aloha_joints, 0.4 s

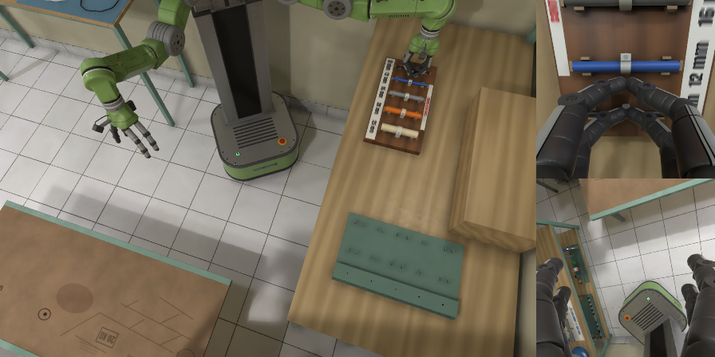R joints 40 -32 83 71 139 136 -127, 419 -423 136, 30 -2 -95, -72 -66 -21, 126, tips 18 -74 147, 18 74 147, -18 74 147, -18 -74 147. L joints 57 3 63 36 55 -128 44, 373 580 48, 13 -8 -99, -60 -80 -1, 0, tips 18 6 146, 18 -6 147, -18 -5 144, -18 8 146. Torso joints 733. Base. Camera 1101 -105 1094, -41 5 -91, 27 96 -7
[0.996, 0.048, 1.106, 0.632, 0.951, -2.234, 0.763, 0.00, 0.018, 0.006, 0.146, 0.018, -0.006, 0.147, -0.018, -0.005, 0.144, -0.018, 0.008, 0.146, 0.690, -0.565, 1.451, 1.234, 2.433, 2.371, -2.218, 1.00, 0.018, -0.074, 0.147, 0.018, 0.074, 0.147, -0.018, 0.074, 0.147, -0.018, -0.074, 0.147, 0.733, 0.000, 0.000, 0.000]

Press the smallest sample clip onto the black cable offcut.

[1.001, 0.044, 1.126, 0.612, 0.976, -2.254, 0.784, 0.00, 0.018, 0.003, 0.145, 0.018, -0.002, 0.145, -0.018, -0.001, 0.145, -0.018, 0.003, 0.145, 0.689, -0.566, 1.455, 1.233, 2.430, 2.375, -2.220, 1.00, 0.018, -0.074, 0.147, 0.018, 0.074, 0.147, -0.018, 0.074, 0.147, -0.018, -0.074, 0.147, 0.732, 0.000, 0.000, 0.000]
